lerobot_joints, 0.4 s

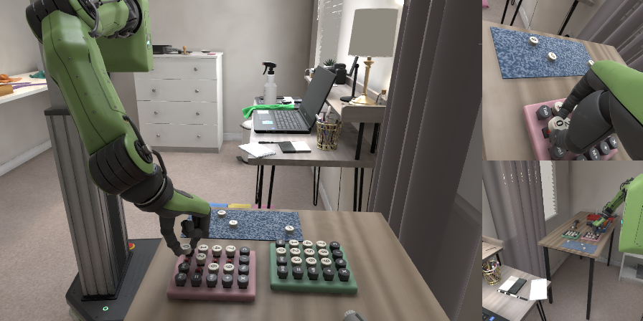R joints -59 90 57 55 58, 274 -614 57, 0 0 -100, 79 62 0, 7, tips 15 31 124, 16 62 125, 6 44 66, -10 42 59. Torso joints 682. Base. Camera 336 -1141 434, 7 93 -37, 100 -7 1
{"j1.pos": -59.1, "j2.pos": 90.3, "j3.pos": 56.6, "j4.pos": 55.3, "j5.pos": 58.3, "grip.pos": 7, "thumb_x.pos": 15.1, "thumb_y.pos": 31.0, "thumb_z.pos": 124.1, "index_x.pos": 15.8, "index_y.pos": 62.1, "index_z.pos": 125.5, "middle_x.pos": 6.1, "middle_y.pos": 43.6, "middle_z.pos": 66.3, "ring_x.pos": -9.9, "ring_y.pos": 42.3, "ring_z.pos": 59.0, "t1.pos": 682.1, "forward.pos": 0.0, "left.pos": 0.0, "turn_left.pos": 0.0}

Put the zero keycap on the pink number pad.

{"j1.pos": -59.0, "j2.pos": 90.2, "j3.pos": 56.6, "j4.pos": 55.3, "j5.pos": 58.3, "grip.pos": 0, "thumb_x.pos": 16.0, "thumb_y.pos": 35.4, "thumb_z.pos": 123.0, "index_x.pos": 16.3, "index_y.pos": 57.7, "index_z.pos": 124.3, "middle_x.pos": 6.0, "middle_y.pos": 43.7, "middle_z.pos": 66.5, "ring_x.pos": -9.9, "ring_y.pos": 42.2, "ring_z.pos": 58.6, "t1.pos": 663.3, "forward.pos": 0.0, "left.pos": 0.0, "turn_left.pos": 0.0}
